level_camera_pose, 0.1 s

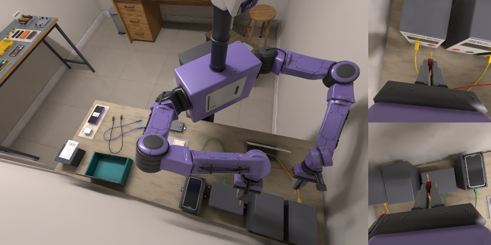R 154 756 39, -11 91 -41, -97 0 26, 12. L 439 889 88, -12 90 -41, -96 0 27, 12. Base. Camera 1851, -9 89 45, 99 10 0
R538689260489591459403500526012 L610722272488590459404500527012 B500500500

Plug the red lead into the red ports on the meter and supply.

R539689260489591459403500526000 L610723272488590459404500527000
